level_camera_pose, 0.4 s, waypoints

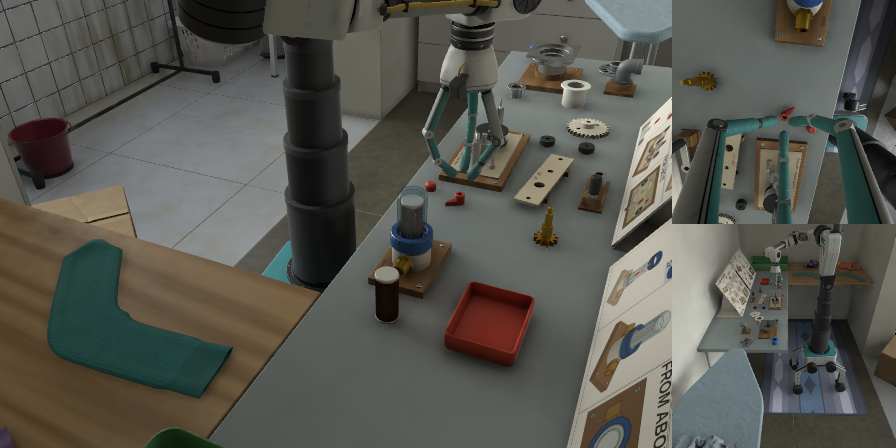R 175 495 867, 0 100 0, -63 0 78, 18, tips 0 -18 198, 12 7 197, -12 7 197. Base. Camera 1377, -3 56 83, 100 5 0
R544624467500600500437500578018t500500500i500500500m500500500 B500500500

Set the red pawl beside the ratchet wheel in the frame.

R544634467500600500437500578026t500498502i505503503m495503503
